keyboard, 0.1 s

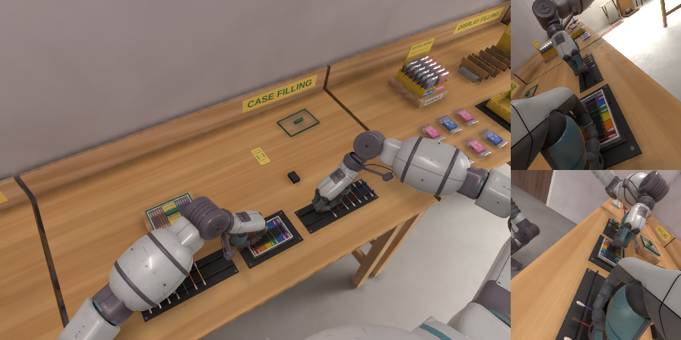R 267 1014 649, 1 100 -2, -89 0 -45, 0, tips 24 49 133, 28 65 135, 9 54 92. L 15 1009 517, 1 100 -1, -81 0 -59, 0, tips 24 -49 133, 28 -67 135, 9 -55 85. Base. Camera 1025, 3 79 62, 100 -3 0

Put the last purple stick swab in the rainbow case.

L> index 0 -2 0 middle 0 1 3
